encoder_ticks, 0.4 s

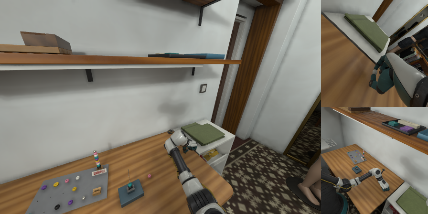R joints 37 21 67 -24 -89 67, 535 -519 31, -2 -12 -99, 17 -98 11, 5, tips 18 32 107, 18 60 108, 6 44 67, -10 41 60, -21 40 54. Torso joints 313. Base. Camera 105 -49 628, 80 -44 -40, -47 -88 3
2469,2282,2814,1770,1039,2813,5,18,32,107,18,60,108,6,44,67,-10,41,60,-21,40,54,313,0,0,2048

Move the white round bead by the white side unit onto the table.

2487,2215,2798,1669,994,2642,2,18,33,106,18,57,106,6,44,67,-10,41,60,-21,40,54,313,0,0,2048
